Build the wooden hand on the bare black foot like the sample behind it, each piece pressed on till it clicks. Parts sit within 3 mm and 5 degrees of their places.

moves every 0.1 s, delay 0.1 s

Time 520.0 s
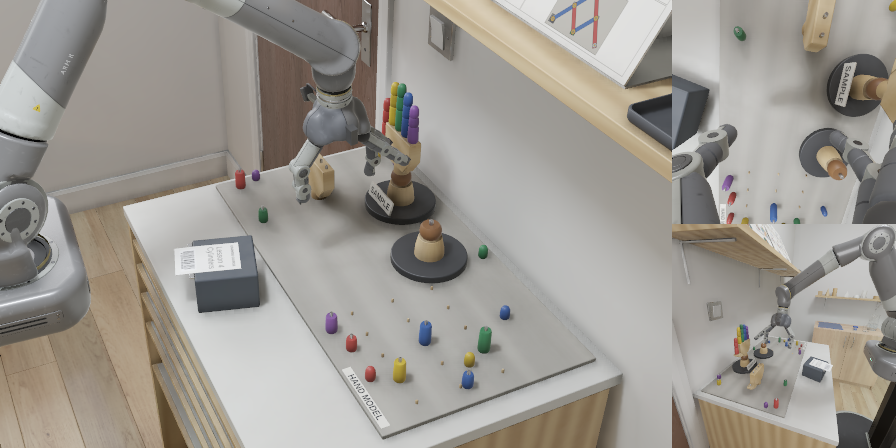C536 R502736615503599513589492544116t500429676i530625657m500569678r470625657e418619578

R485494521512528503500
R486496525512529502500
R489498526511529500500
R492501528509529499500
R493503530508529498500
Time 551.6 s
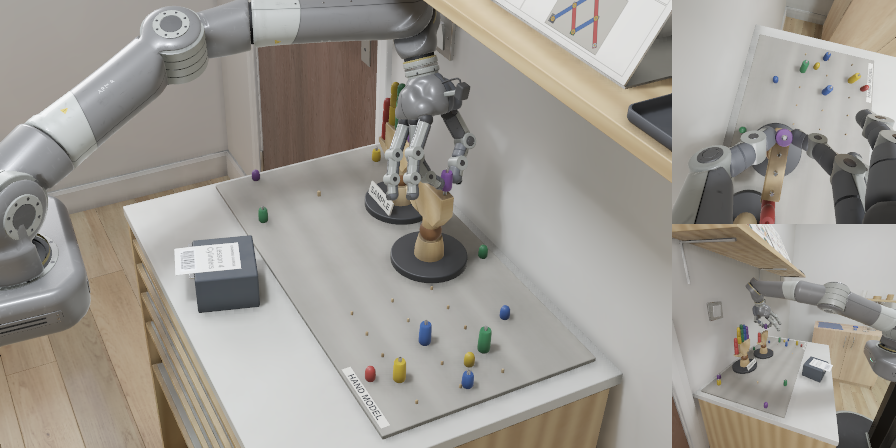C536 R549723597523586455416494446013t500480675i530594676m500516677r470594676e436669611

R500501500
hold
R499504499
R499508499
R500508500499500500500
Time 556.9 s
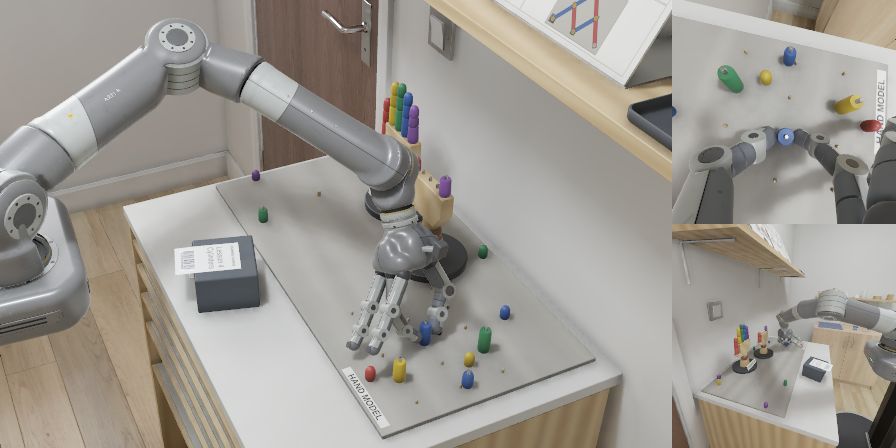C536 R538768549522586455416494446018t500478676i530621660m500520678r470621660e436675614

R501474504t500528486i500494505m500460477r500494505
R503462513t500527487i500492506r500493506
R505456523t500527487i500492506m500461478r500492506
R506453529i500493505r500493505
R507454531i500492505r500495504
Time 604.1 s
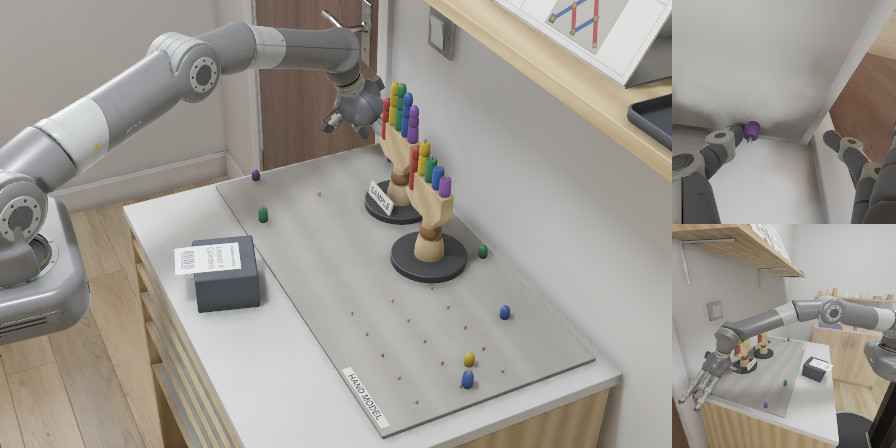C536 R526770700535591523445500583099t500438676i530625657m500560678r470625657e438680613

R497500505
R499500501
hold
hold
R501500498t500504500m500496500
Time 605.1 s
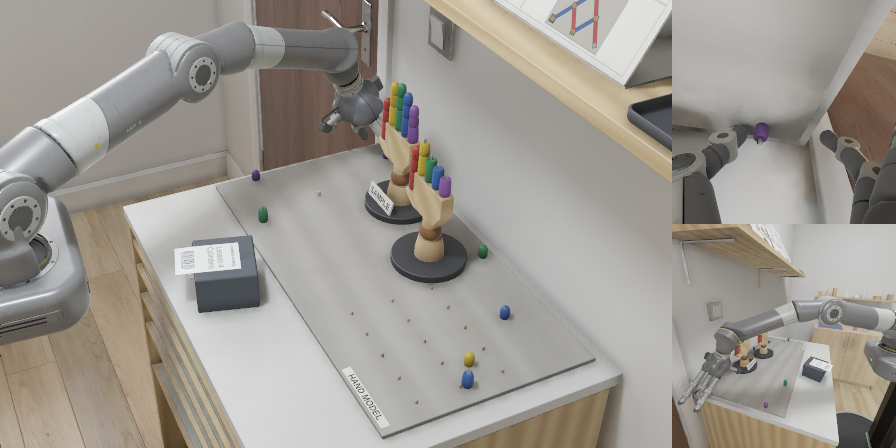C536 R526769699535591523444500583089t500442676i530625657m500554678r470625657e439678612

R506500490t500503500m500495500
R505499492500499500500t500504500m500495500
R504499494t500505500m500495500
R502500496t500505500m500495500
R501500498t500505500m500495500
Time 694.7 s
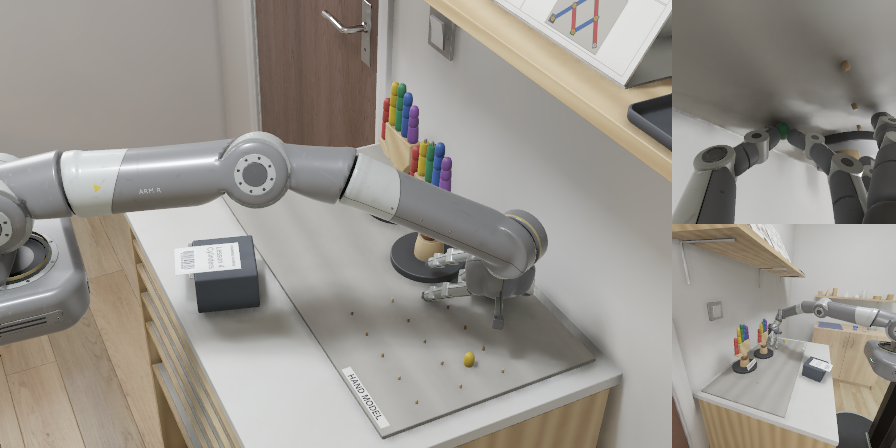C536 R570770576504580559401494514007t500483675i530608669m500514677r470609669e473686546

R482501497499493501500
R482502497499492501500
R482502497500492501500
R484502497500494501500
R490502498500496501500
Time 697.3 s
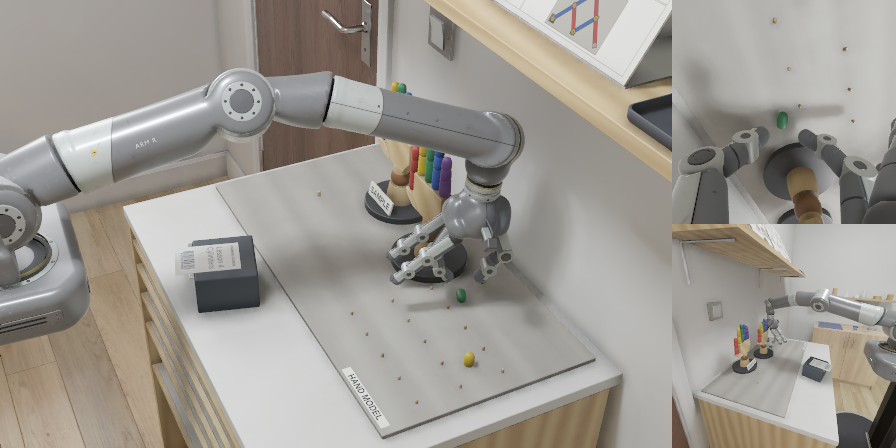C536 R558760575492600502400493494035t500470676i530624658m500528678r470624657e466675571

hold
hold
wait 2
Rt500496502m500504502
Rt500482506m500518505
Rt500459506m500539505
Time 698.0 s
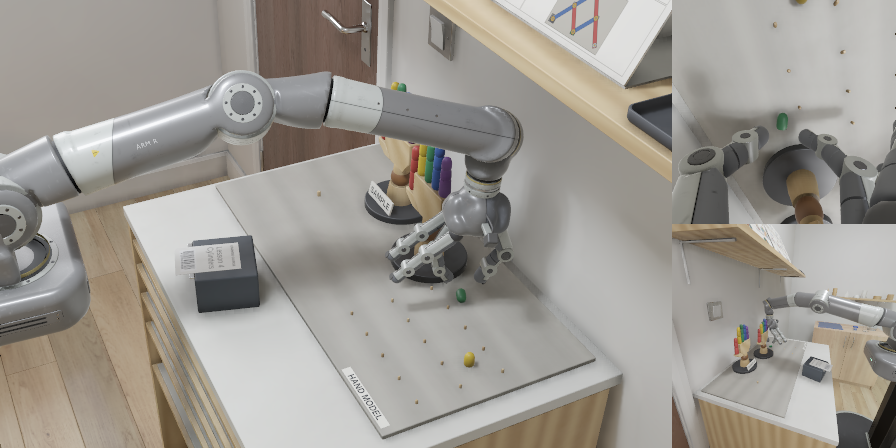C536 R558760576492600500401492494039t500468676i530624657m500530679r470625657e466676572

Rt500445500m500548501
Rt500451494m500545495
Rt500470493
Rm500514496
hold
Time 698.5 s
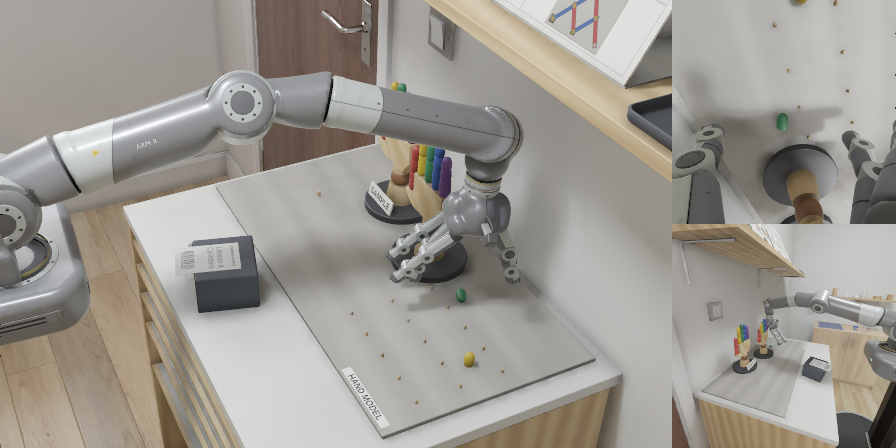C536 R558760576492600500401492494152t500409677i530624657m500589678r470625657e466676572

hold
R496494497500501500500t500507500m500491500
R494490495500503499500t500511500m500488500
R498500498500505499500t500511500m500489500
R502515501500505500500t500509499m500490499
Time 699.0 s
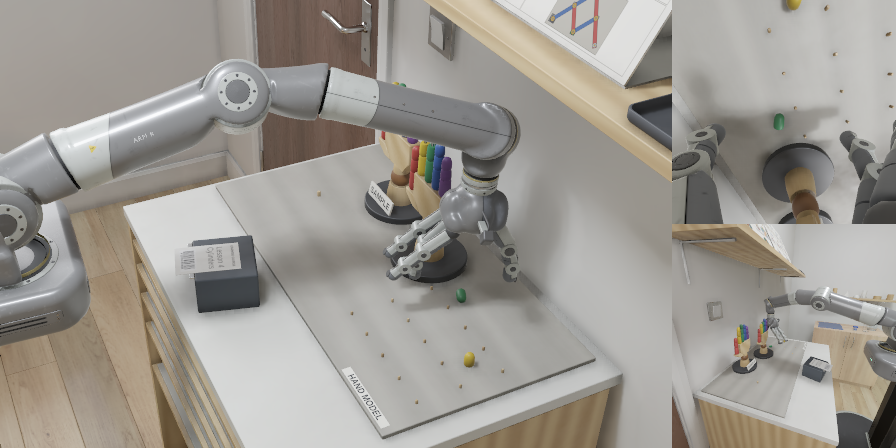C536 R556758574493600500400493497140t500417677i530624657m500580679r470625657e464672573

R503516501500503501500t500507499m500489500
R501505501t500507500m500489500
Rt500507500m500488500
Rt500507500m500488500
Rt500507500m500489500
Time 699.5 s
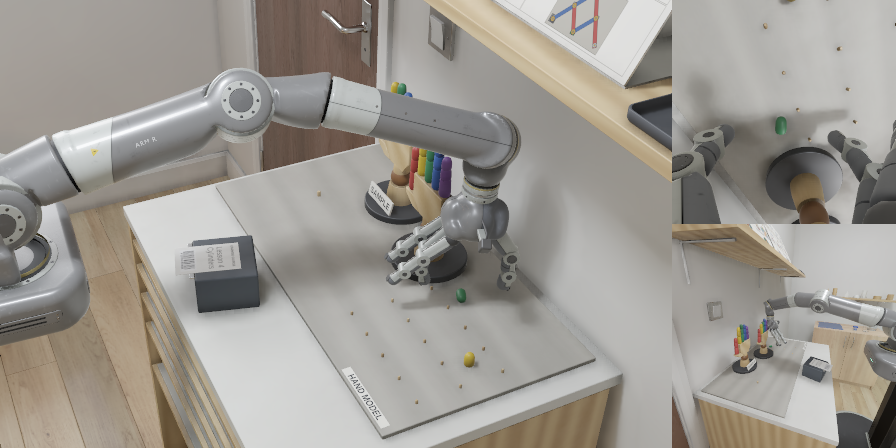C536 R557762575492600500400492501110t500428677i530624657m500562678r470625657e465676572

Rt500508499m500488500
Rt500508499m500488500
Rt500509500m500488496
Rt500509500m500488490
Rt500510500m500487483
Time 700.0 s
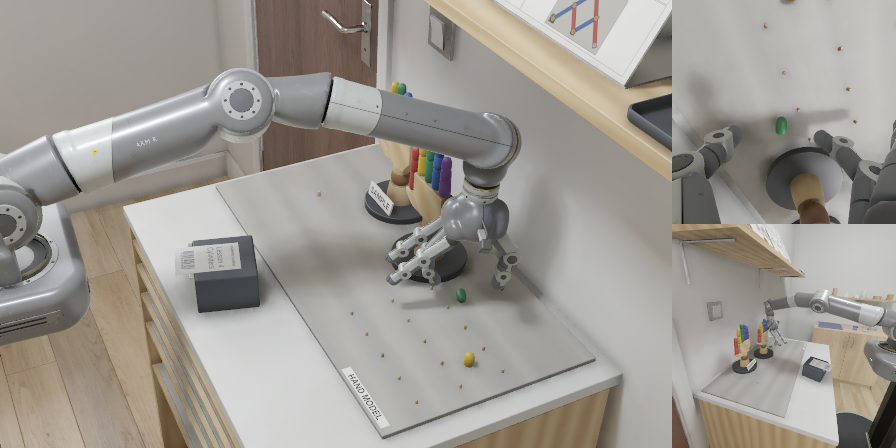C536 R557762575492600500400492500084t500438676i530624657m500546676r470625657e465676572

Rt500510500m500489486
Rt500509500m500490492
Rt500511493m500490497
Rt500512489m500494499
Rt500512485m500494499
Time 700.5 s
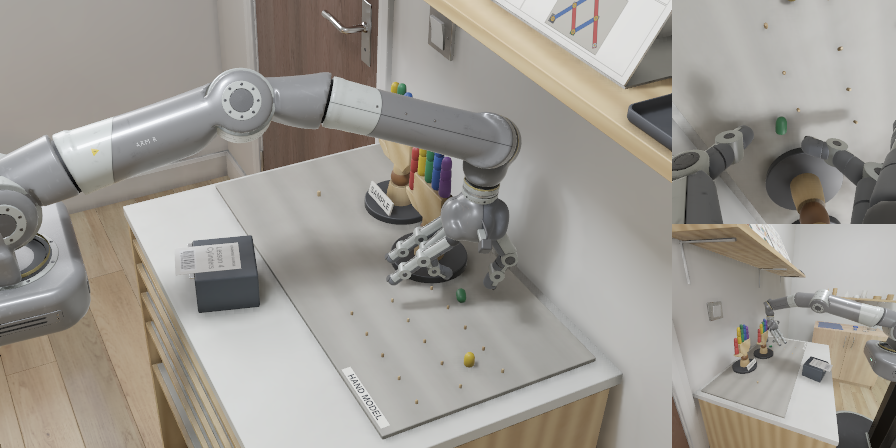C536 R557762575492600500400492500052t500453673i530624657m500528661r470625657e465676572

Rt500513487
Rt500510491m500497500
Rt500507496
Rt500505499
Rt500505501
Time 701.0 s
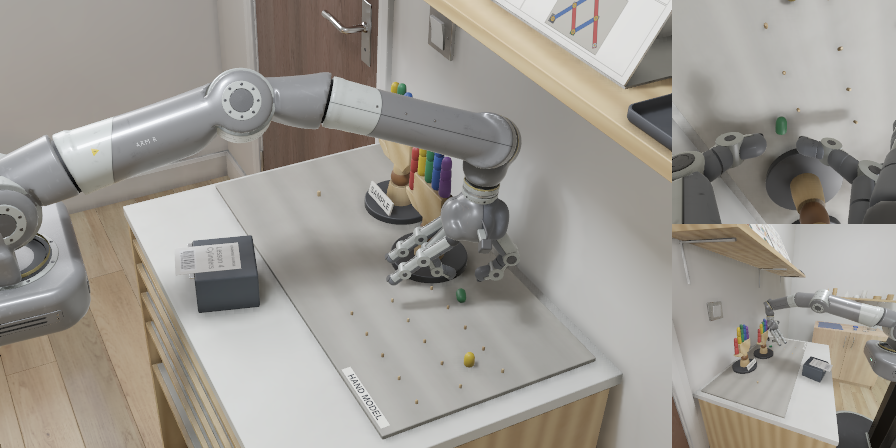C536 R557762575492600500400492500031t500469657i530624657m500524660r470625657e465676572

hold
Rt500505499i500498502m500496498r500498502
Rt500502500i500501500m500500501r500501500
Rt500502499i500499501m500496499r500499501
R500507500500500499500t500500501i500501499m500502501r500501499
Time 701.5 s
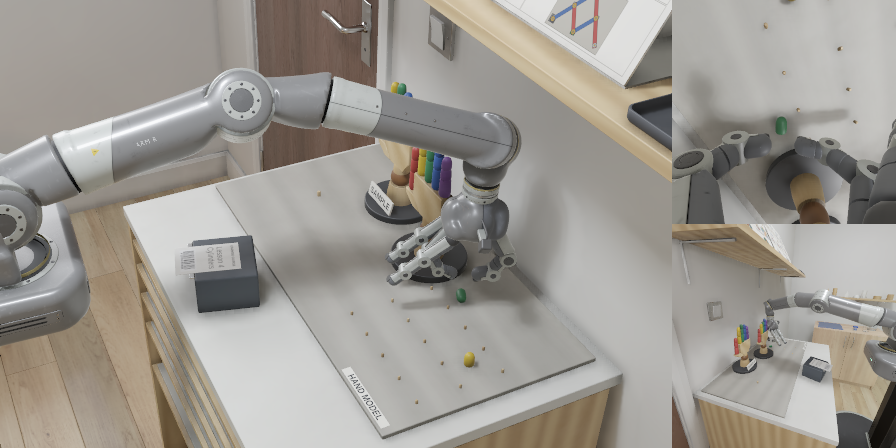C536 R557762575492600500400492500025t500474658i530625657m500522660r470625657e465676572

R500521500500500497500
R499529500500500497500
R499527500499500496500
R500518499
R500507499500500498500
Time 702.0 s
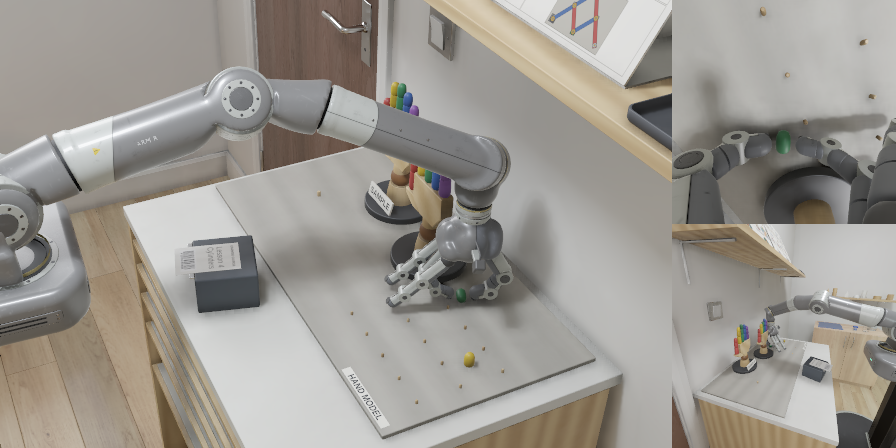C536 R557774575497600499400497501026t500474658i530623659m500523660r470623659e464677576

hold
hold
hold
Rt500505500i500502498m500496500r500502498
Rt500506500m500495500
Rm500495500
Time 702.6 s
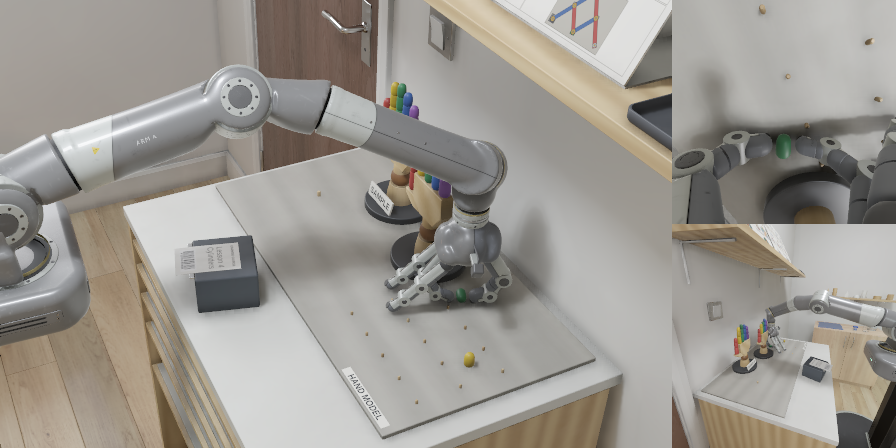C536 R557775574499600500400499501023t500476658i530623659m500522660r470622659e464676576

Rt500504500m500495500
Rt500503500m500495500
Rt500503500m500495500
Rt500500498i500502498m500497498r500502498
Rt500502497i500499501m500494496r500499501
Rt500504496i500494505m500491494r500495504
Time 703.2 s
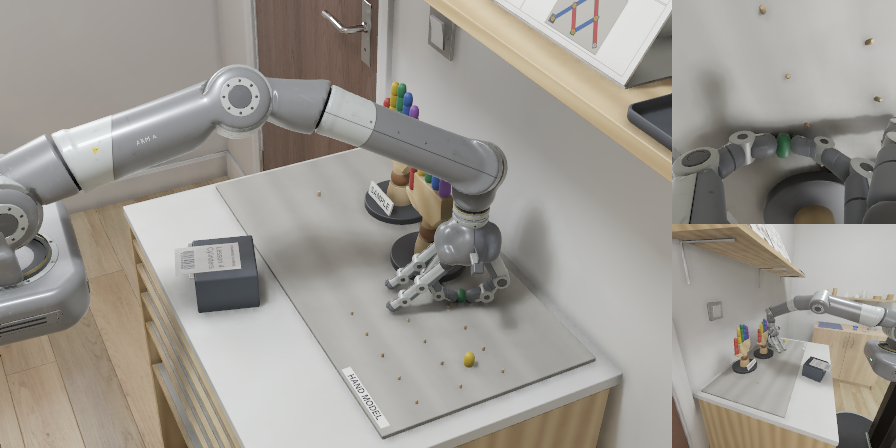C536 R557775575499600500400499501013t500480659i530622660m500517661r470622660e464676576

Ri500492507m500492496r500492506
Rt500506498i500491507m500492497r500491507
Ri500492506r500492506
Rt500506498i500494505r500492505
R501501500500500500500t500507497m500489495r500495503
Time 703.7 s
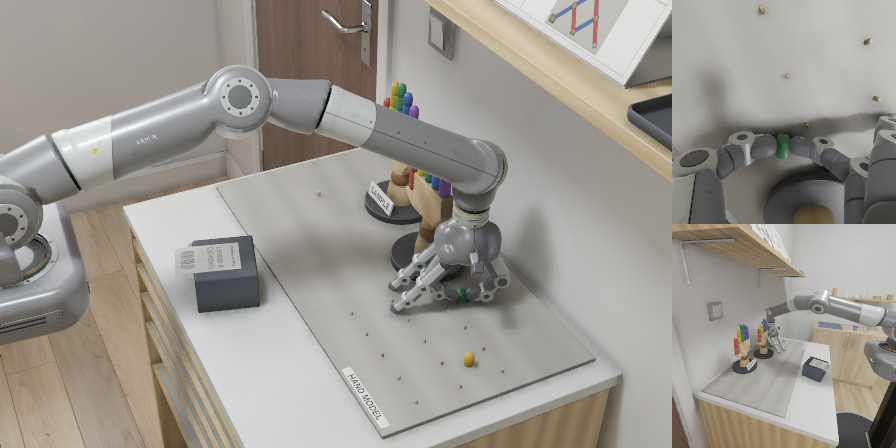C536 R557774575498600500400498501012t500480657i530614666m500515659r470614666e464677576

R501498500500500501500t500512493i500497502m500481489r500496503
R501494500500500502500t500515491i500496503m500476485r500492505
R502489500500500503500i500495503
R501486500500500503500t500516491i500496502m500476485r500497502
R501485500i500499501r500497502
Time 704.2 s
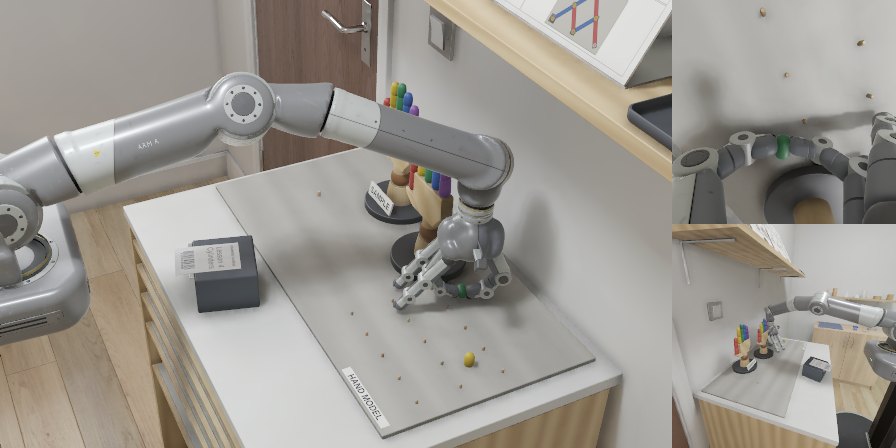C536 R558771575493600500400493501010t500481657i530607671m500514659r470604672e466679573

R500485500i500497502r500496502
R500490500i500495503r500498501
Ri500498501r500499500
Ri500499500r500498501
Ri500499500
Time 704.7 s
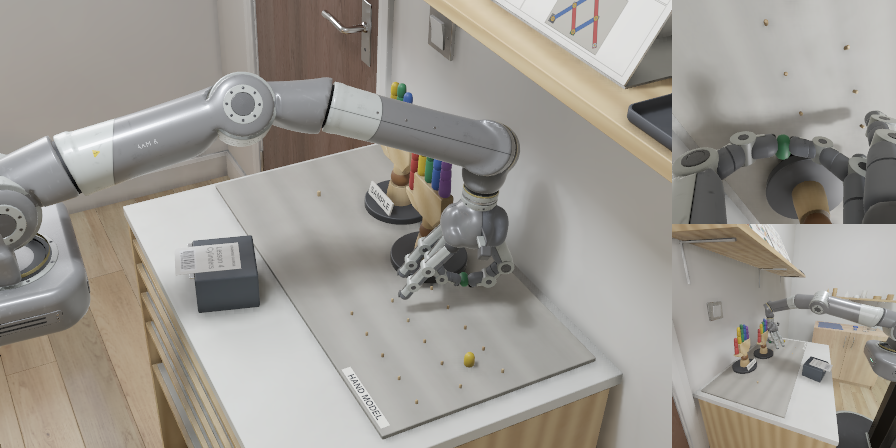C536 R558766575493600500400493501010t500481657i530603673m500514659r470602673e466678573

R499499500
R499496499502497500500i500496502r500498501
R499492498504494501500i500496502
R499489496505492501500
R499488495506490500500i500497501r500499500
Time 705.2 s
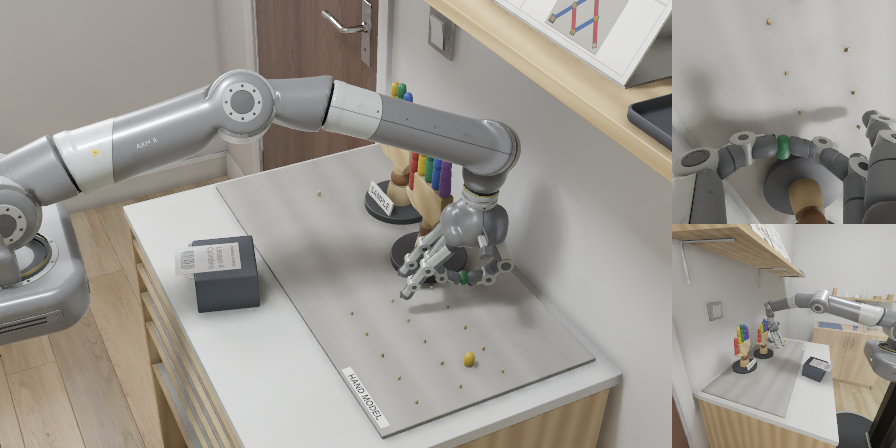C536 R557764574492600503400492494010t500481657i530599675m500514659r470599675e466675570

R498486496508487499500
R499483496509485499500i500497501r500498500
R499481495510483499500i500497501r500497501
R498479496511481498500
R497475497513479497500
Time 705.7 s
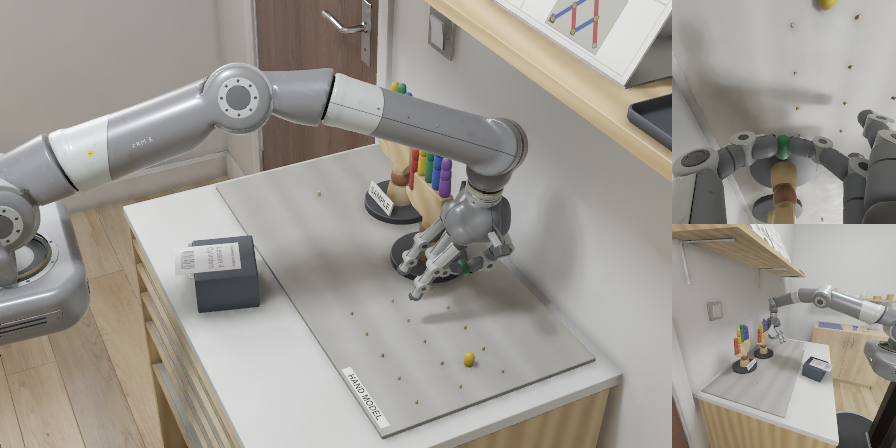C536 R557756572491598515405496469010t500481657i530596676m500514659r470596675e466669565

R496472497515477496500
R496470498517474493500
R496467500519471491500
R495465503520470488500
R494464505522469485500
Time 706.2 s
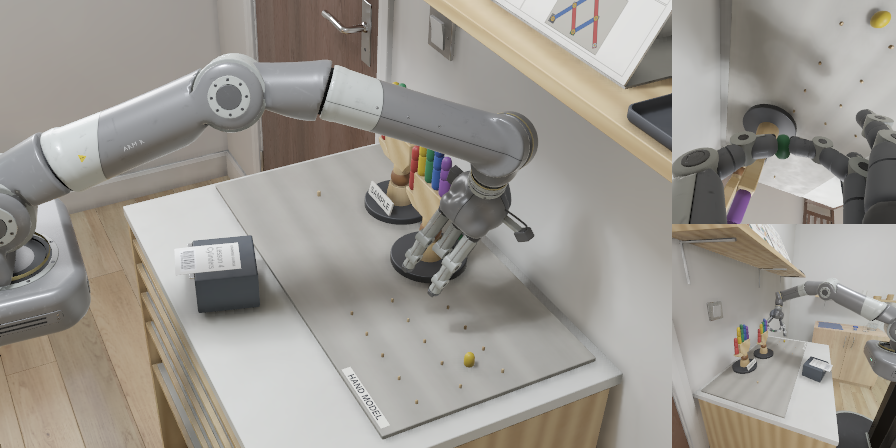C536 R555740572490592538430521431010t500481657i530594676m500514659r470595676e465659552

R493462508524468482500
R494461511524469479500
R494463514525470476500
R493465517526472474500
R493468518526474471500
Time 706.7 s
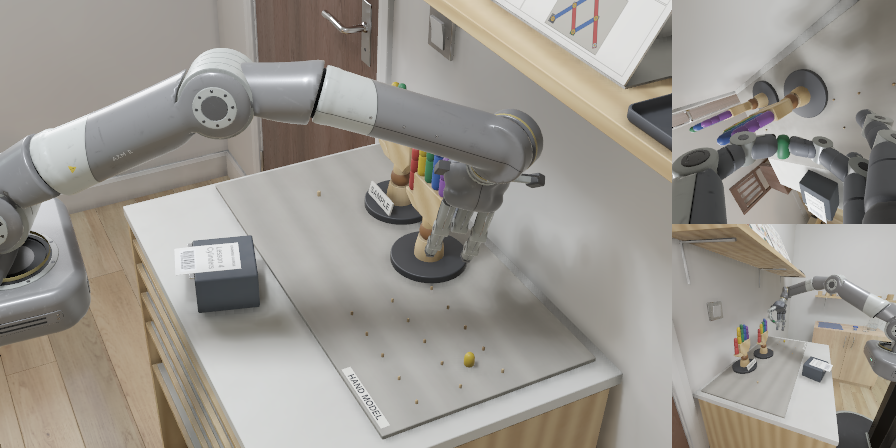C536 R551719578488572568493568427010t500481657i530594676m500514659r470595676e462652538

R493470520525477470500
R493475522524481469500
R494480523524484469500
R494484522523487470500
R495489521521490471500
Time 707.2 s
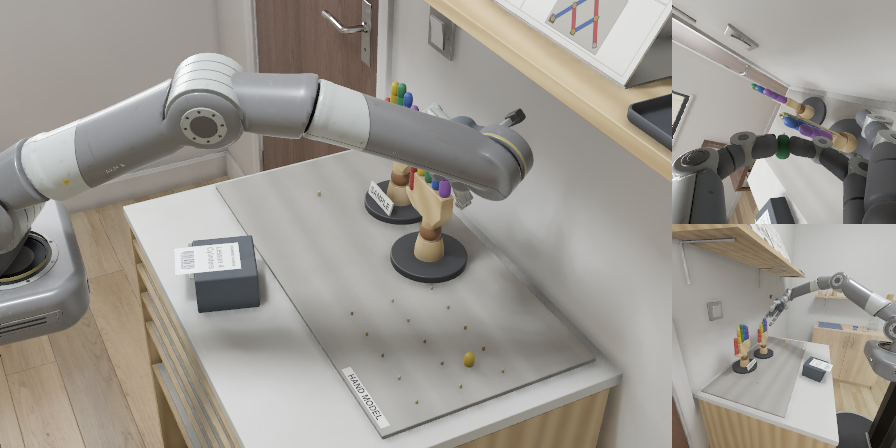C536 R547703590488541590561575474010t500481657i530594676m500514659r470595676e460650527

R495494520519493472500
R496498519518495474500
R497502517516496478500
R497505515514498480500
R498507512512500482500
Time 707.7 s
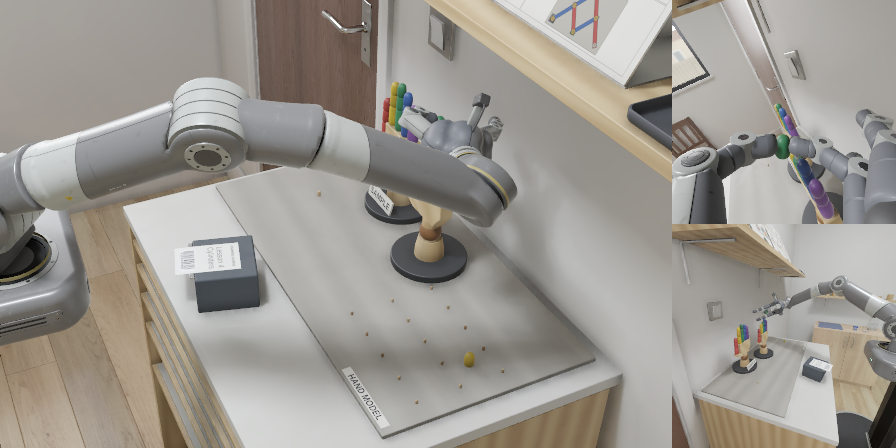C536 R545699601489513599592538506009t500481657i530594676m500514659r470595676e461655520

R497507511510500485500
R499509509509500487500
R499510507508501489500
R499509506507501491500
R499508505506501493500
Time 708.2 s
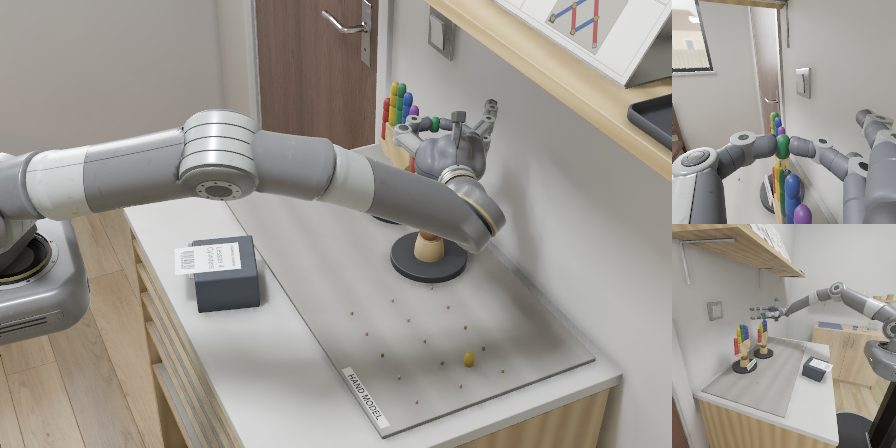C536 R544703607490496599599508510009t500481657i530594676m500514659r470595676e464664516

R500508504504501496500
R500507503
R499506502
R499506502
hold
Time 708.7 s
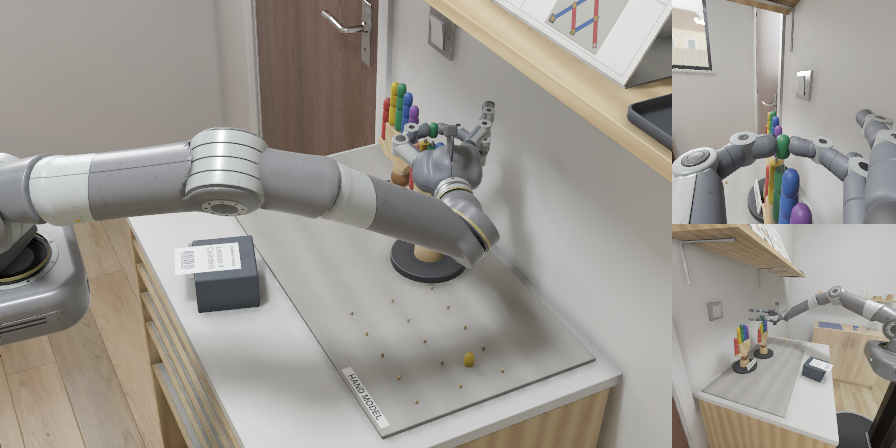C536 R544707609491491599600501509009t500481657i530594676m500514659r470595676e466669515

hold
hold
R501501499
R502502497
R501503498
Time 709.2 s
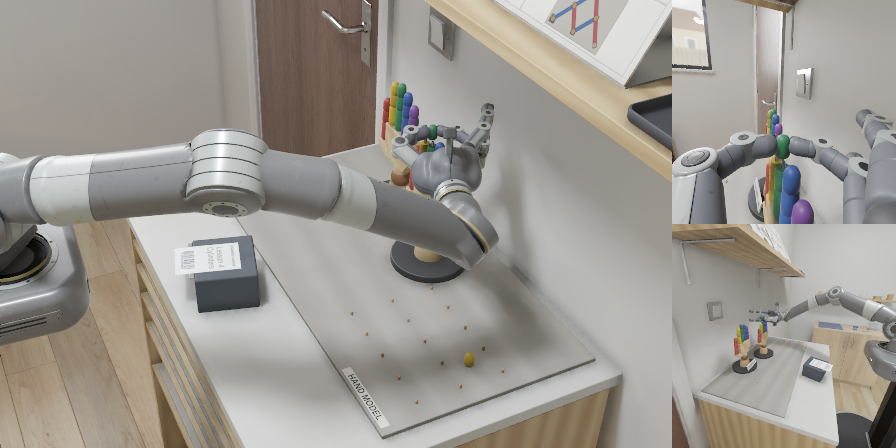C536 R544708609491491599600501509009t500481657i530594676m500514659r470595676e466670515

R500504499
R499505500
R500505500
R500504500
hold
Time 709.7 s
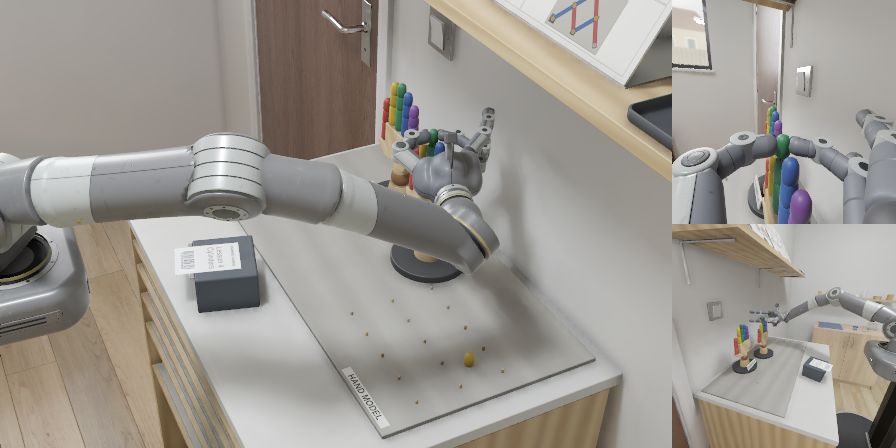C536 R544710608491491599600501509010t500481657i530594676m500514659r470595676e466671515

hold
R500505500
R500507500
R500508500
R500509500
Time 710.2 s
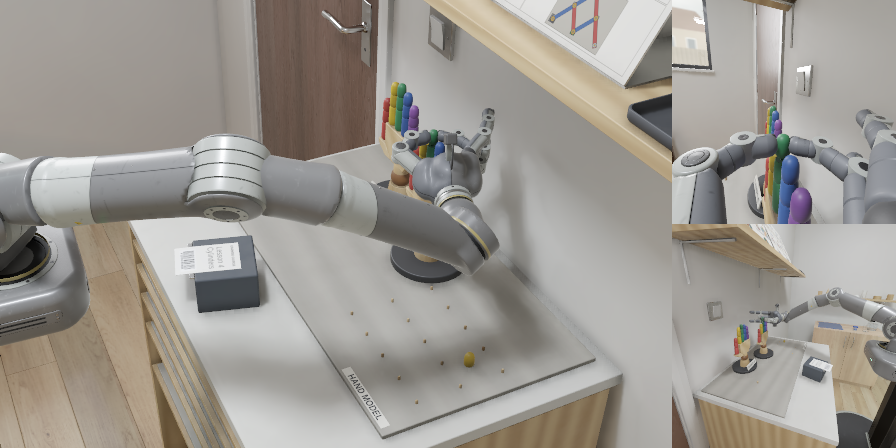C536 R544710608491491599600501509010t500481657i530594676m500514659r470595676e467671515

hold
hold
R500509501
R500511501
hold
hold
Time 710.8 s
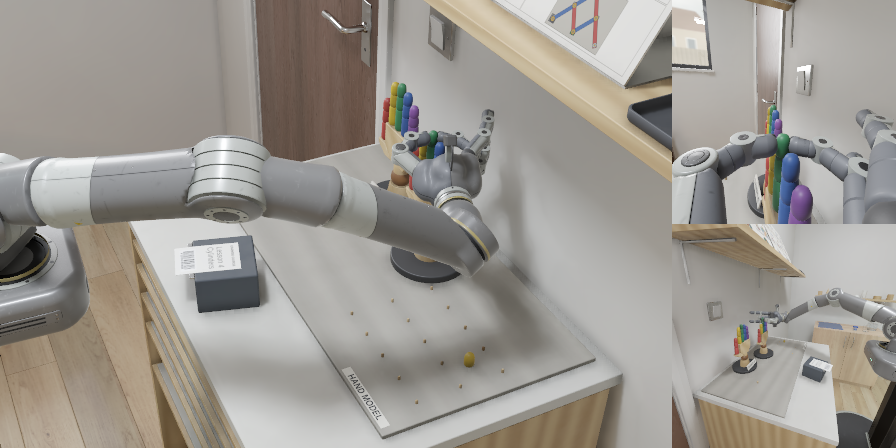C536 R544711608491491599600501509010t500481657i530594676m500514659r470595676e467672515

hold
R500504500t500512493m500481489
R501501501t500504498m500493497
R500500501t500499500m500500501
Rt500498500m500502500
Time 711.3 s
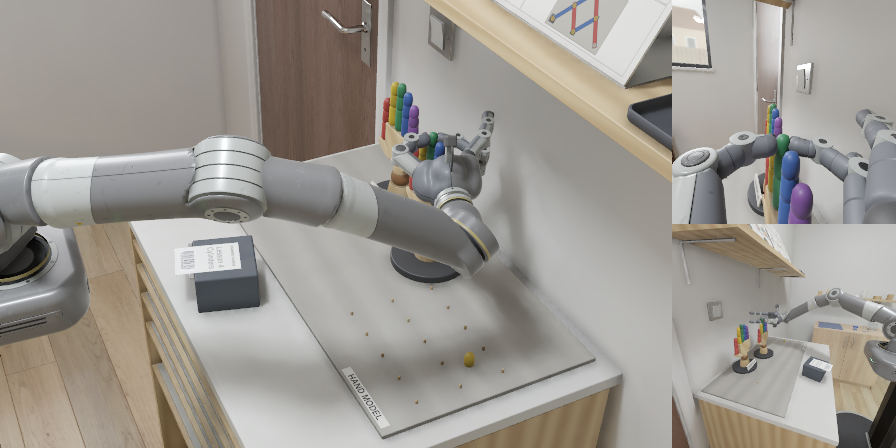C536 R544711609491491599600501509010t500481658i530594676m500515659r470595676e467671515

R500500501501500500500t500497500m500503500
R500500501t500496499m500504499
Rt500489500i500514493m500512500r500514492
Ri500517491m500510500r500517491
Rt500494501i500517490r500517490
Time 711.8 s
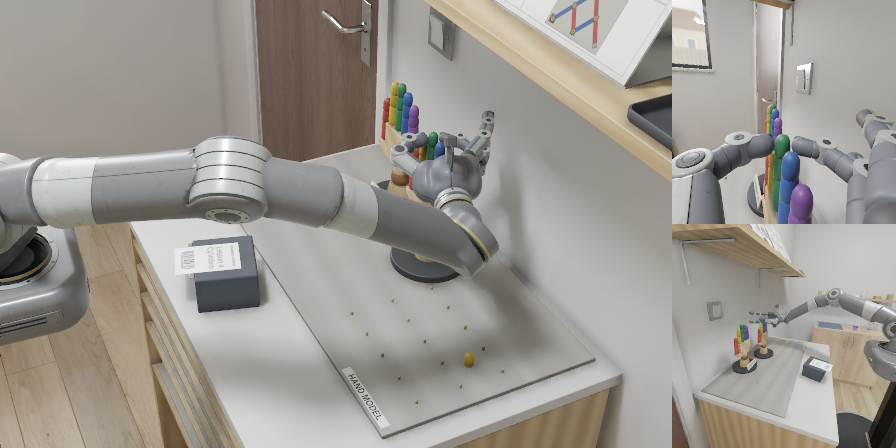C536 R544711609491491599600501509021t500476657i530597675m500520659r470597675e467672515

R500498500t500498500i500516489r500515490
R500490500i500514490r500513490
R500480498498501500500i500511492r500510492
R497475491492504499500i500506495r500506495
R495475483486507498500
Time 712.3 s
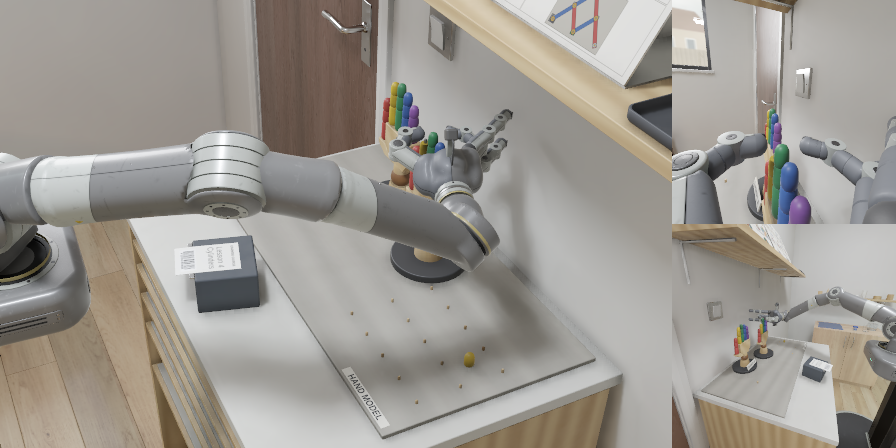C536 R544706608492493599600501508035t500470657i530623658m500528660r470622659e463663514

R493482478482507498500
R493491478481506498500
R495496482485505499500
R497498487489504499500
R499500493
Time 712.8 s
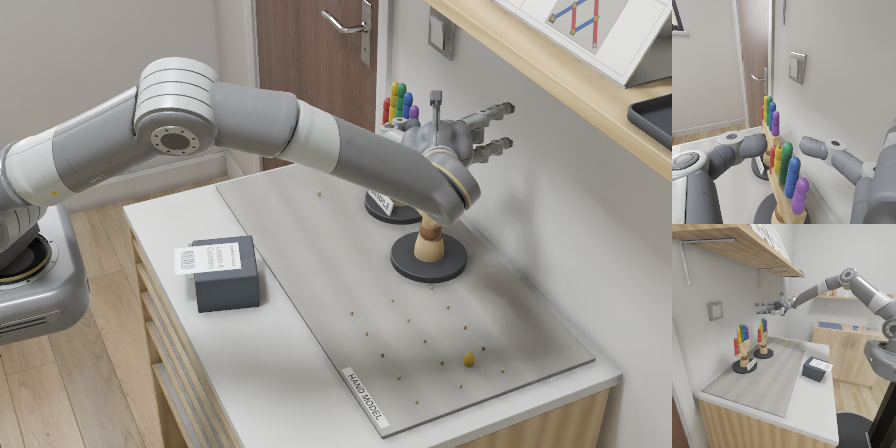C536 R541699598504521598600499496035t500470657i530623658m500528660r470625657e452642514

R500500499498500500500
R501501500
hold
Rt500500501m500500501
Rt500493508m500507507
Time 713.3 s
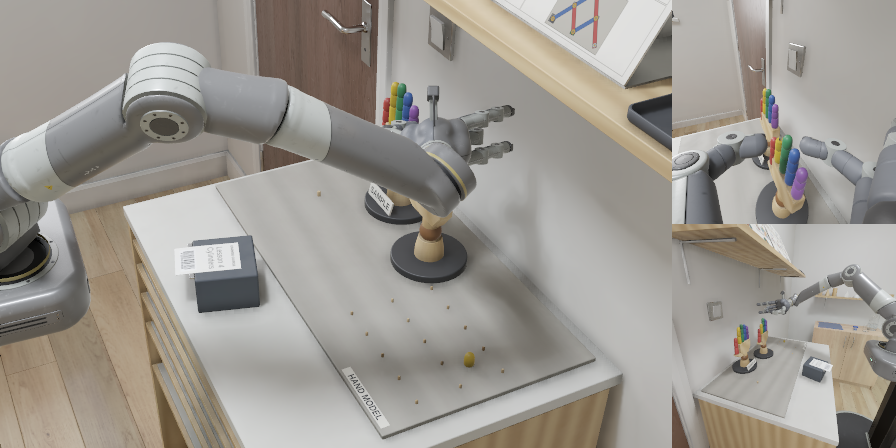C536 R541699596506526596600498495035t500470657i530623658m500528660r470625657e450639514

Rt500475519m500526518
Rt500452520m500548519
Rt500449511m500553510
Rt500464502
Rt500479497m500518497
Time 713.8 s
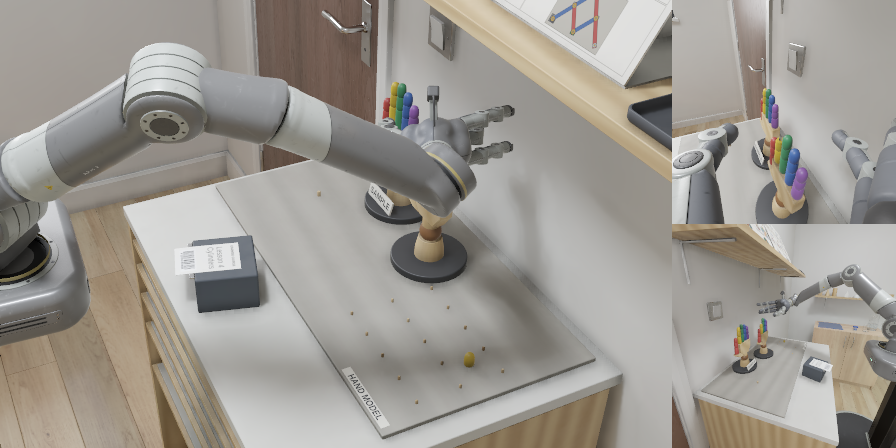C536 R541700596506526596600498495133t500423679i530623658m500580680r470625657e450639514

Rt500489498m500506499
Rt500494498
R500501498499501500500t500502499m500495500
R502507489496505500500t500511499m500488500
R505514479492509500500t500511500m500488500
